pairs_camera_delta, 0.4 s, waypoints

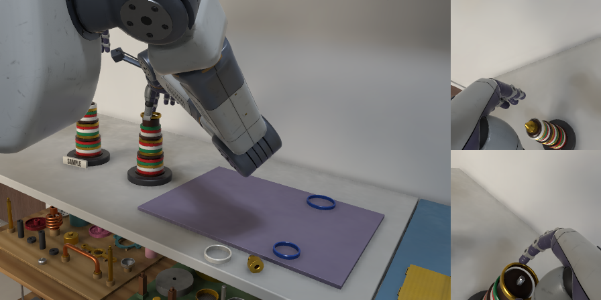R -194 -97 1130, -26 81 53, 19 -49 85, 76, tips 15 12 109, 22 76 126, 4 131 118, -15 128 112, -33 115 95. L -335 -261 1100, -7 94 32, -14 31 -94, 96, tips 15 12 123, 21 -106 124, 4 -106 125, -13 -107 122, -28 -104 102. Base. Camera 468, 7 -94 -32

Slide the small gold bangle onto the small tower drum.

R: position x=-1 y=+20 z=+7 rotation rx=+0.0 ry=+0.0 rz=+0.1 grip=-15 thumb thumb_x=+0 thumb_y=+2 thumb_z=+0 index index_x=+0 index_y=-5 index_z=-1 middle middle_x=+0 middle_y=+0 middle_z=+0 little little_x=+0 little_y=+0 little_z=-1 | L: position x=+0 y=+0 z=+0 | base forward=+0 left=+0 turn_left=+0.0
